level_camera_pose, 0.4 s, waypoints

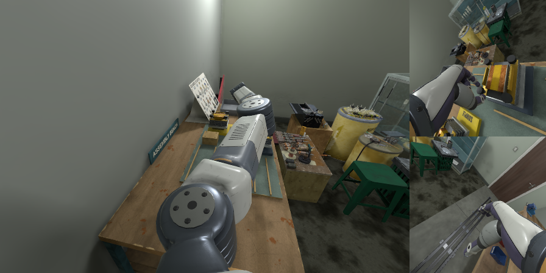R 570 279 -19, 0 100 0, 99 0 12, 96, tips 15 -12 123, 21 106 124, 4 106 125, -13 107 122, -28 104 102. L 257 422 814, -1 100 10, -88 4 -48, 12, tips 16 -28 124, 15 -67 125, 7 -43 66, -10 -41 58, -22 -41 52. Base. Head 83 31. Camera 553, 0 52 85, 100 0 0
R643570245500600500599500512096t500500500i500500500m500500500r500500500l500500500 L564605454499600510412504452012t500500500i500500500m500500500r500500500l500500500 B500500500 E500500

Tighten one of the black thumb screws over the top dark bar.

L564605453499600506465505407014t499503500m499500508r500501506l500501506
